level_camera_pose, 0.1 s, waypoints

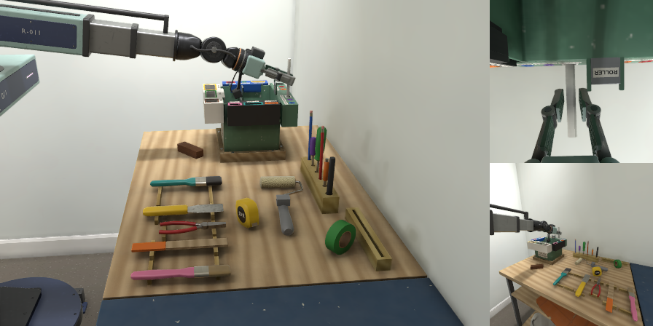R 122 336 1348, 92 37 9, -10 0 99, 24. Base. Camera 560, 0 41 91, 100 0 0
R531584587592537509490500599024 B500500500

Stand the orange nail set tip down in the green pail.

hold
